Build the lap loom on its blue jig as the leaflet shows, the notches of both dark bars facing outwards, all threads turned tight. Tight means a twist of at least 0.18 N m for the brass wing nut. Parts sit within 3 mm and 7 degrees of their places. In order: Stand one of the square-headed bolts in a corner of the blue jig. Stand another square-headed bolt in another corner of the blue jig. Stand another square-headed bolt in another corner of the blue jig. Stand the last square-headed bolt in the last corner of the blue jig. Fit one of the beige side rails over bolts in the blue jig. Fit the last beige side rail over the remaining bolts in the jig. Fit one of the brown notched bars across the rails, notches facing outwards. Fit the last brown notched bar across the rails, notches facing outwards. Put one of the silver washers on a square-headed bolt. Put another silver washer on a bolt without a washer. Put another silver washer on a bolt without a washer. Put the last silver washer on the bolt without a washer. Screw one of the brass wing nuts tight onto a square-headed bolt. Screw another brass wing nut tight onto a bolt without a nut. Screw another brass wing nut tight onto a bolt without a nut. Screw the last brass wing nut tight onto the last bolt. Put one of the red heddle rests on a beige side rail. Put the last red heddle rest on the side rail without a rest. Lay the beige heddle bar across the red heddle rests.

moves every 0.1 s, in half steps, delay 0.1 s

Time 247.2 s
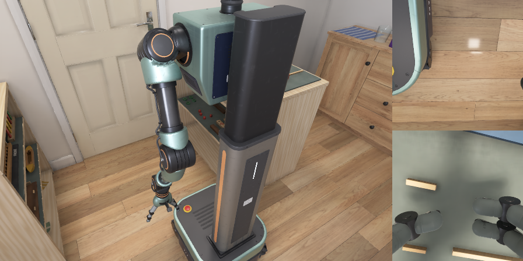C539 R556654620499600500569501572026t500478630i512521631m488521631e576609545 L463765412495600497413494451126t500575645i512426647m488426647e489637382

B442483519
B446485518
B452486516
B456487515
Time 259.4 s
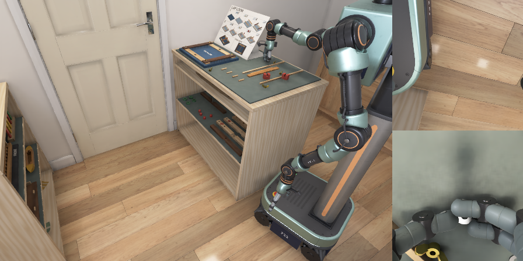C539 R620669649500600500500500600000t500492629i512503630m488516630e666610585 L606765435496600495428494431126t500575645i512426647m488426647e638637412

hold
hold
Rt500499500i500501501m500499500
Rt500494501i500508501m500501500
Rt500488501i500514501m500504500
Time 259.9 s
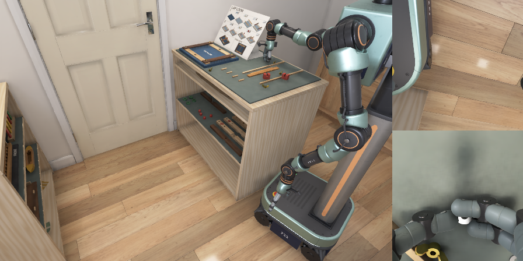C539 R620668649500600500500500600001t500492629i512503630m488516630e666611585 L606765435496600495428494431126t500575645i512426647m488426647e638637412

Rt500487500i500517500m500505500
Rt500491500
Ri500507500
hold
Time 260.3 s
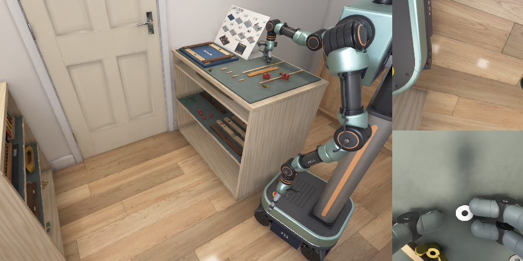C539 R620668649500600500500500600024t500479629i512519630m488520630e666611585 L606765435496600495428494431126t500575645i512426647m488426647e638637412

hold
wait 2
R502494498
R502486498
R502472498
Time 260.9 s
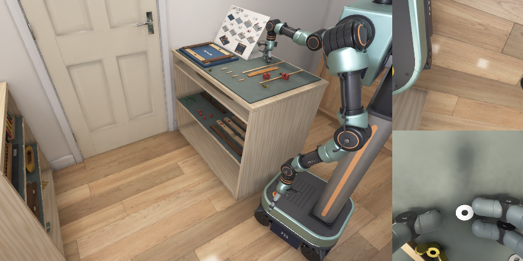C539 R620668649500600500500500600026t500478630i512521630m488521630e666611585 L606765435496600495428494431126t500575645i512426647m488426647e638637412

R500458498
R500450498
R500452498
R502456498
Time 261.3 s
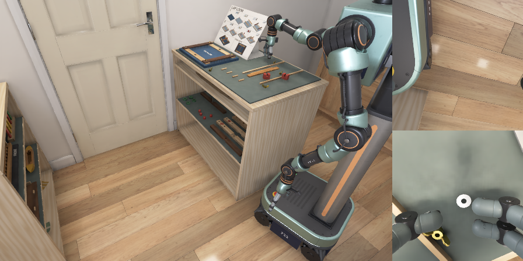C539 R620660649500600500500500600026t500478630i512521630m488521630e667610585 L606765435496600495428494431126t500575645i512426647m488426647e638637412

R502460498
R500466500
R500482500
R502494498
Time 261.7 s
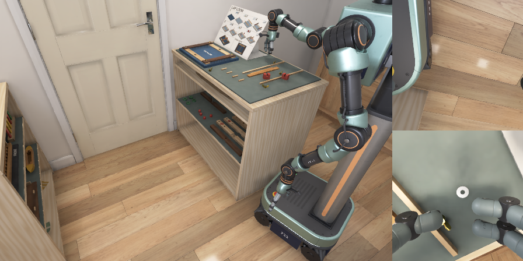C539 R620653649500600500500500600026t500478630i512521630m488521630e666609586 L606765435496600495428494431126t500575645i512426647m488426647e638637412

hold
hold
R513488511502494500500
R529476525502488500500
R545464541500480500500
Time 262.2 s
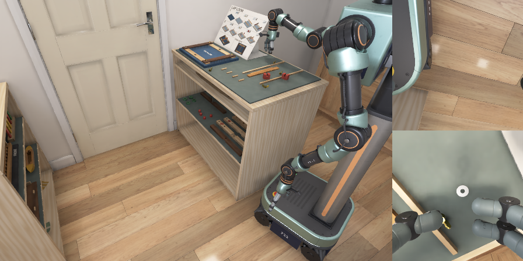C539 R621652650500600500499500600026t500478630i512521630m488521630e667608586 L606765435496600495428494431126t500575645i512426647m488426647e638637412

R551460547500478500500
R554456551500476500500
R551458547500478500500
R542464538500482500500
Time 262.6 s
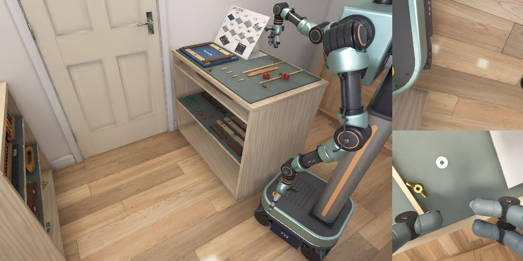C539 R630645659500600500484500599026t500478630i512521630m488521630e671602592 L606765435496600495428494431126t500575645i512426647m488426647e638637412

R535470530500484500500
R520482518
hold
R500496498502500500500
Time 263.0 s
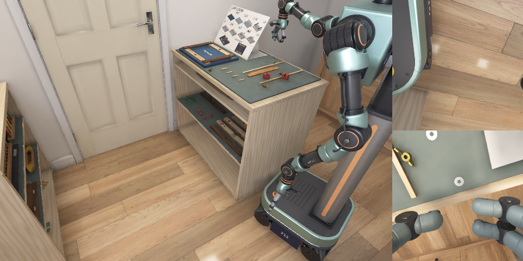C539 R637640666500600500473500596026t500478630i512521630m488521630e673596597 L606765435496600495428494431126t500575645i512426647m488426647e638637412

hold
hold
R502498498
hold
R502502498 L500504500
